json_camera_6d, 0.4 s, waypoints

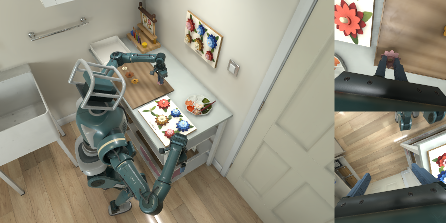R 52 262 1265, -2 62 79, -40 -73 56, 110. L -49 -223 1745, -2 62 79, -56 -66 50, 20. Base. Camera 1335, 2 -62 -78
{"right": {"position": [0.052, 0.262, 1.265], "rotation": [-0.916, 0.300, -0.264, -0.399, -0.727, 0.559], "gripper": 0.110}, "left": {"position": [-0.049, -0.223, 1.745], "rotation": [-0.829, 0.428, -0.360, -0.559, -0.659, 0.503], "gripper": 0.020}, "base": [0.000, 0.000, 0.000]}

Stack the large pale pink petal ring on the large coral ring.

{"right": {"position": [0.052, 0.262, 1.265], "rotation": [-0.917, 0.300, -0.265, -0.399, -0.727, 0.558], "gripper": 0.110}, "left": {"position": [-0.030, -0.129, 1.674], "rotation": [-0.743, 0.513, -0.430, -0.669, -0.589, 0.454], "gripper": 0.016}, "base": [0.000, 0.000, 0.000]}
